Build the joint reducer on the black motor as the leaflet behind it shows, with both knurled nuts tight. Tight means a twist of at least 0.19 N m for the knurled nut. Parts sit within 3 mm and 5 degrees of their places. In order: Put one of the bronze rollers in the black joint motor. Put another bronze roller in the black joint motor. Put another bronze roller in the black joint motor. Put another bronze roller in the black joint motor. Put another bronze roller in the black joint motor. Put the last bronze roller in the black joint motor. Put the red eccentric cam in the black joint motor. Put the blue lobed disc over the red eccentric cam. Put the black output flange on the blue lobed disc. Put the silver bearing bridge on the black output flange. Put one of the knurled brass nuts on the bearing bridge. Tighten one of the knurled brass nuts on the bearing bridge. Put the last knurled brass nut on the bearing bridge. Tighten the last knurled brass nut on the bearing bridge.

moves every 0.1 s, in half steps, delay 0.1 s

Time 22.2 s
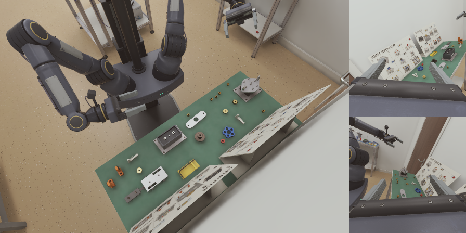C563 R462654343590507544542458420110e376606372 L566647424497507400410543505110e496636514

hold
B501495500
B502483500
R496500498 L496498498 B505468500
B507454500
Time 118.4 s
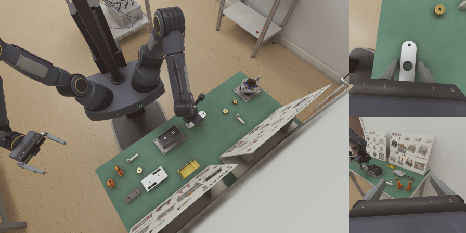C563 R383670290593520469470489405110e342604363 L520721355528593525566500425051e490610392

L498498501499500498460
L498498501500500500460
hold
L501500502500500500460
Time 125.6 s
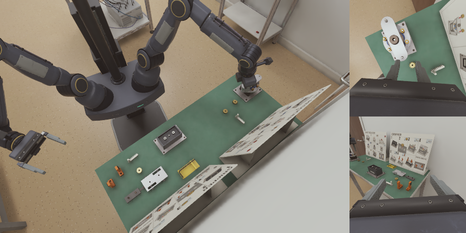C563 R384670290593520469470489405110e342604363 L577696385521597509514506401038e503610418

L465512469499534511500
L467514472500534513500
L469514474500536513500
L471514474497534513500
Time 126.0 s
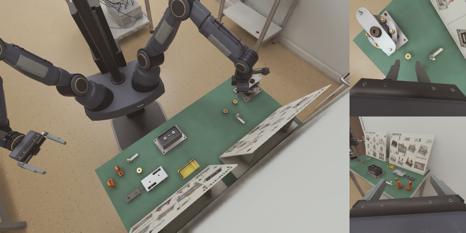C563 R384670290593520469470489405110e342604363 L570699378514599504488506401038e504610418

L473516476497534513500
L474516477499534511500
L475516479499534511500
L474516480499530511500
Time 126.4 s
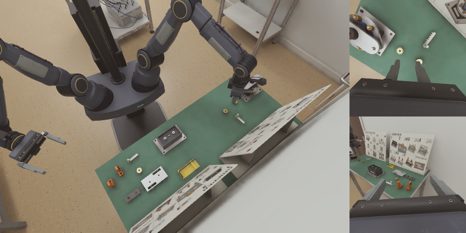C563 R384670290593520469470489405110e342604363 L565703373506600501464503407038e505611417

L475520479499524508500
L474530477
L473540476498504501500e504506476
L478542479
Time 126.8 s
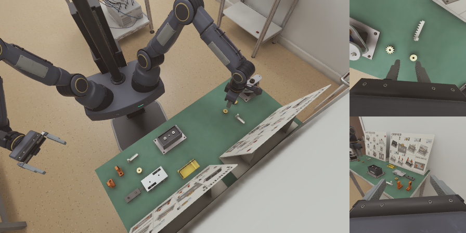C563 R384670290593520469470489405110e342604363 L560707368500600500449500414038e507613415

L488534489500500500500
L493520498
hold
hold
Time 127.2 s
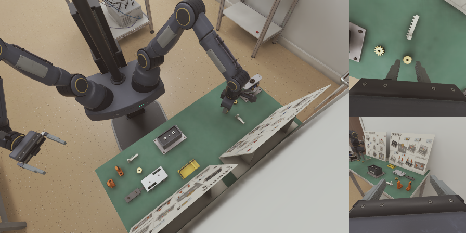C563 R384670290593520469470489405110e342604363 L557715365500600500448500414038e508614411

hold
L501516502
L503532503
L503538503
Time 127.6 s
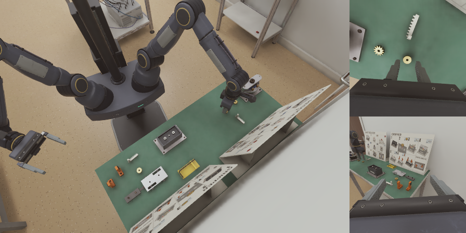C563 R384670290593520469470489405110e342604363 L557716365500600500448500414038e509614411

L501530502
L498518501
hold
hold
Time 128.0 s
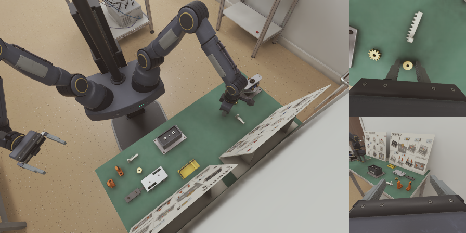C563 R384670290593520469470489405110e342604363 L557722365500600500448500414038e511617409

L498498501500500500462
hold
hold
hold
hold
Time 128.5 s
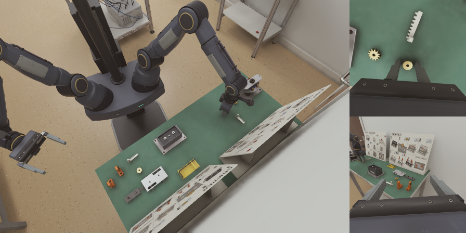C563 R384670290593520469470489405110e342604363 L557722366500600500448500414029e511617409

hold
hold
hold
L500480503
L504460505
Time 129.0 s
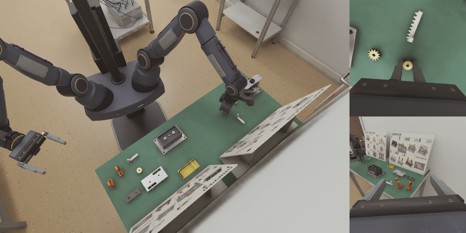C563 R384670290593520469470489405110e342604363 L557722366500600500448500414023e511617409

L513444516500498500500
L525438531500494500500
L542434548500486500500
L552430561500480500500
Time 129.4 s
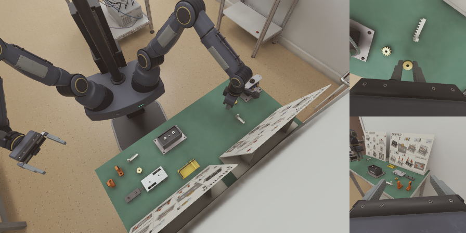C563 R384670290593520469470489405110e342604363 L561711370500600500451500413023e509614413

L557430567500478500500
L558436569500478500500
L557452567500480500500
L551470559500484500500e518510519
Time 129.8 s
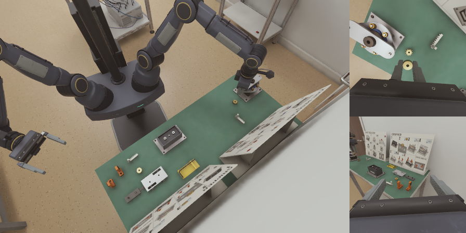C563 R384670290593520469470489405110e342604363 L573697383500600500465500406023e508612418

L535496543e522514521
L523516528502496499500e521514519
L509516511
hold
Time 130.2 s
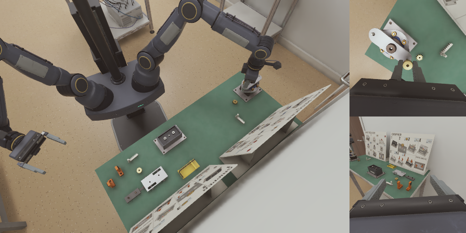C563 R384670290593520469471489405110e342604363 L580697391500600500471500404023e512615422

hold
hold
L498506501
L497512500
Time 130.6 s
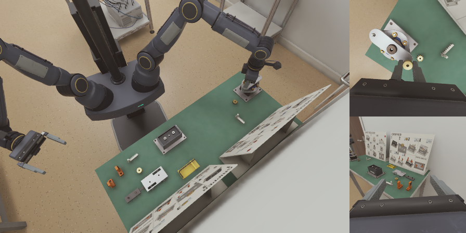C563 R384670290593520469470489405110e342604363 L580698391500600500471500404023e512615422

L496514501
L498512501
hold
hold
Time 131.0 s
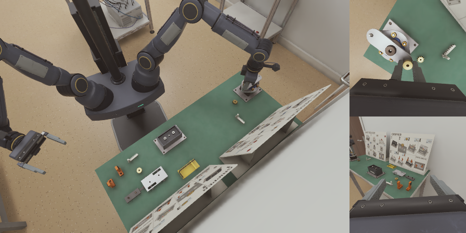C563 R384670290593520469471489405110e342604363 L580700391500600500470500404023e512616422

hold
L497502503498500501512
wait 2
L498500501
hold
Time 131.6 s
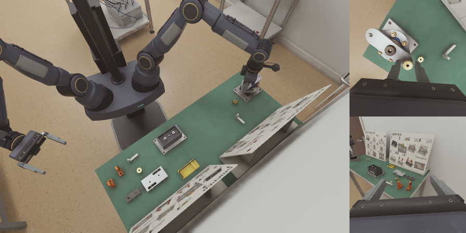C563 R384670290593520469470489405110e342604363 L580701391500600500470500404035e513616422

hold
L498498501500476500500
L498498501500432500500
L498498501500402500500
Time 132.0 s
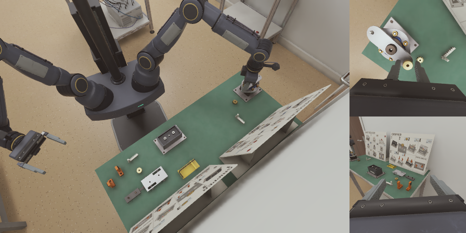C563 R384670290593520469470489405110e342604363 L580701391500600500483500402035e513616422

L498498501500390500500
L498498501500388500500
L498500501500386500500
L498500501500386500500
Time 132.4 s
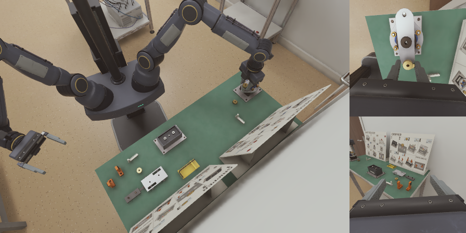C563 R384670290593520469470489405110e342604363 L580701391500600500557500418035e512615419

L498498501500388500500
L498498501500386500500
L498498501500386500500
L498498501500386500500
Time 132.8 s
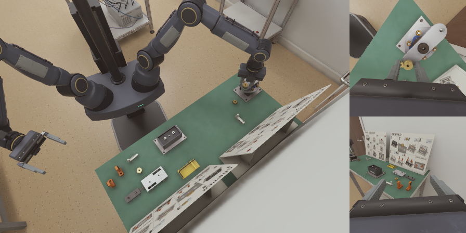C563 R384670290593520469470489405110e342604363 L580701390500600500599500484035e511615416

L498498501500386500500
L498498501500386500500
L498498501500386500500
L498498501500388500500
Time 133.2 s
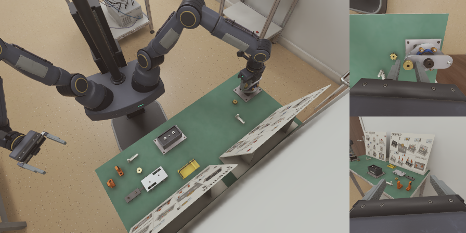C563 R384670290593520469470489405110e342604363 L580701390500600500579500561035e510614413

L500500503500386500500
L498500501500388500500
L498498501500386500500
L498498501500388500500e494502474
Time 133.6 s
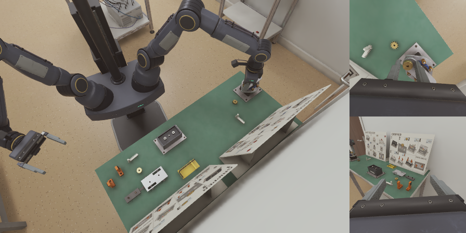C563 R384670290593520469470489405110e342604363 L580701390500600500511500599035e509614409

L500498503499386498500
L498500501499388498500
L498498501500388500500
L498498501498388501500
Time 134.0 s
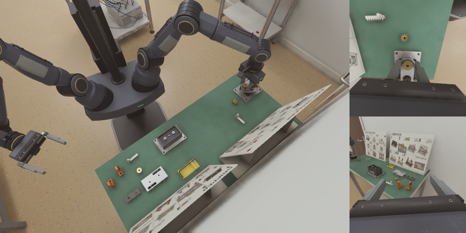C563 R384670290593520469470489405110e342604363 L580701391500600500435500576035e507615405

L498498501500386500500
L498500501500388500500
L498500501500388500500
L500498503500388500500e494512464
